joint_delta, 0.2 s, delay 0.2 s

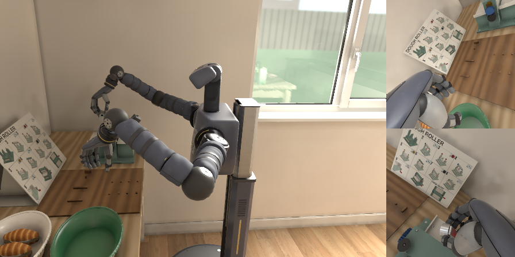R joints 92 49 -58 88 -95 91 -147, 582 -243 256, -13 21 -97, 98 17 -9, 20, tips 15 31 124, 20 66 126, 4 65 125, -12 59 122, -28 61 109. L joints 111 77 -81 106 108 -80 -6, 470 328 239, 0 0 -100, -77 64 0, 40, tips 15 -20 124, 21 -74 125, 4 -74 125, -12 -75 122, -27 -77 109. Torso joints 636. Base. Camera 247 1282 731, -9 -93 -34, -100 8 4

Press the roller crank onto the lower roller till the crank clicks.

R478588570395624515453485t503529488i500480494m500489496r500500500l500500500 L500500500500499500500499t500500500m500500500r500500500l500500500 B500500500
